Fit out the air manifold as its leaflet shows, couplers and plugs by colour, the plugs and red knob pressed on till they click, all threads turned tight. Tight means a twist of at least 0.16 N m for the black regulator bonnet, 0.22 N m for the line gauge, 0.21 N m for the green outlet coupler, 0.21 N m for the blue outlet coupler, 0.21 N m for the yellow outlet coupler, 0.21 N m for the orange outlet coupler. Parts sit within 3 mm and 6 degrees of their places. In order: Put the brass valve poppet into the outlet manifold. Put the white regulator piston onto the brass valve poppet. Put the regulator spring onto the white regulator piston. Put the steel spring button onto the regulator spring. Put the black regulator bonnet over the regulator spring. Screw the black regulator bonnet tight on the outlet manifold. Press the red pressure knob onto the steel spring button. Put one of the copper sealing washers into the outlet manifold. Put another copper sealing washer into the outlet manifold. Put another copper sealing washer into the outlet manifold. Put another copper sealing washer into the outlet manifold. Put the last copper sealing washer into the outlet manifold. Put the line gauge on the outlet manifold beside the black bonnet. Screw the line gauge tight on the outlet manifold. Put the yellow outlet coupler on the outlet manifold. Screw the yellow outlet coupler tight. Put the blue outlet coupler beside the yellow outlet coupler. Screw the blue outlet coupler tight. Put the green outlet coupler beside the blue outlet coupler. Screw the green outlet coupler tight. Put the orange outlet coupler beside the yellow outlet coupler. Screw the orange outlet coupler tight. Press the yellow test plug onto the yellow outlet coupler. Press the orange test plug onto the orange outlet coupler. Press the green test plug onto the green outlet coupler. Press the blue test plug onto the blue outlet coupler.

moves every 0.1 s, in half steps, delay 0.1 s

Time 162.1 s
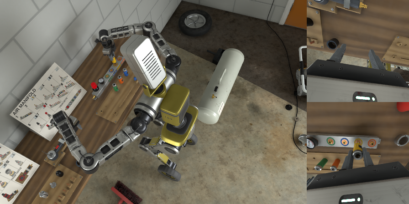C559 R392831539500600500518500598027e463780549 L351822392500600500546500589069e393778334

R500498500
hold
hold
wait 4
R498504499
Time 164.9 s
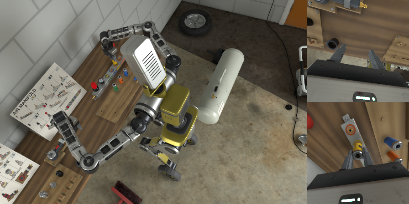C559 R392835539500600500561500421028e463779548 L351822392500600500546500589069e393778334

R500502500500614500500
R500502500500616500500
R500502500500616500500e501488498
R500502500500616500500
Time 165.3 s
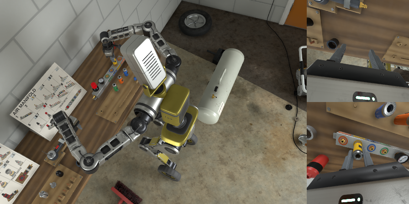C559 R392835539500600500479500402028e463778548 L351822392500600500546500589069e393778334

R500502500500616500500
R500502500500616500500
R500502500500614500500
R500502500500614500500
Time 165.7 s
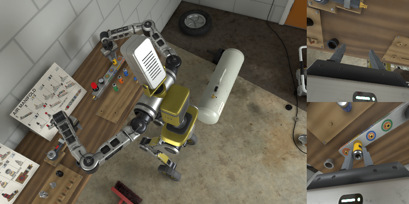C559 R392835539500600500412500452028e463777548 L351822392500600500546500589069e393778334

R500502500500616500500
R500502500500616500500e497488496
R500502500500616500500
R500502500500616500500
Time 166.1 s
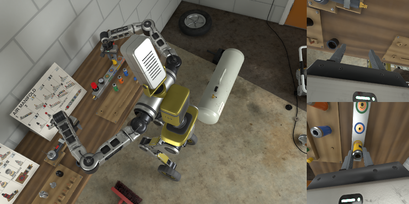C559 R392835539500600500407500537028e463775547 L351822392500600500546500589069e393778334

R500502500500616500500
R500502500500608500500
R500502500500568500500
hold
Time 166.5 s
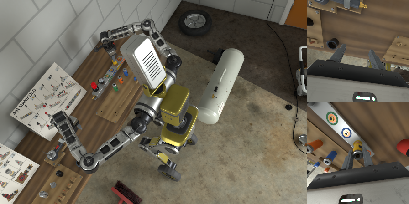C559 R392835539500600500454500589028e463774547 L351822392500600500546500589069e393778334

hold
hold
R500502500500450500510
R500502500500400500500
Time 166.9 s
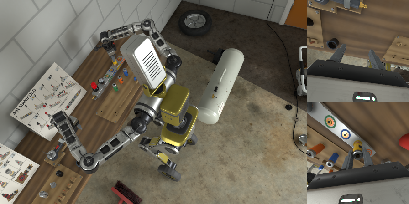C559 R391835539500600500444500583036e463774547 L351822392500600500546500589069e393778334

R500502500500382500500e499504502
R500500500500380500500
R500500500500380500500
R500500500500382500500
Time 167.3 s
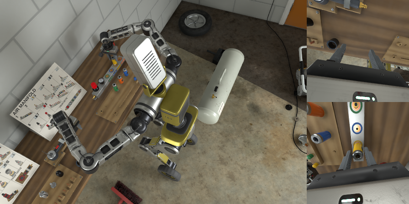C559 R392835539500600500400500508038e463776548 L351822392500600500546500589069e393778334

R500498500500382500500
R500500500500382500500
R500500500500382500500
R499500502500382500500e500502500
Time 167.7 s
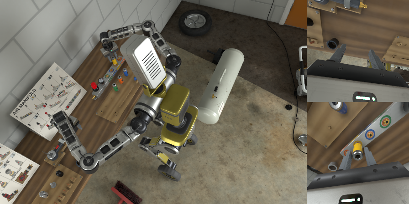C559 R392835539500600500431500427038e463778548 L351822392500600500546500589069e393778334

R500500500500380500500
R500500500500380500500
R500500500500382500500
R500500500500382500500
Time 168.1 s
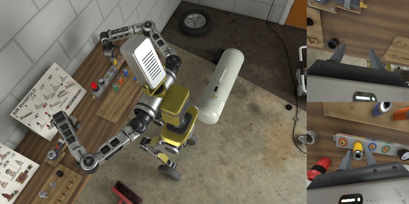C559 R392835539500600500514500401038e463779548 L351822392500600500546500589069e393778334

R500500500500382500500
R500500500500382500500
R500502500500380500500e500500500
R500500500500380500500
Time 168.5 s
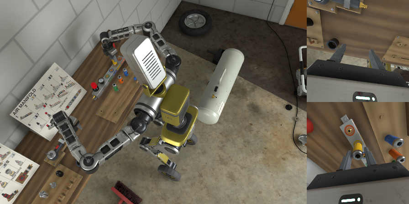C559 R392835539500600500586500449038e463780549 L351822392500600500546500589069e393778334

R498498499500382500500
R500500500500382500500
R500502500500382500500
R500500500500382500500
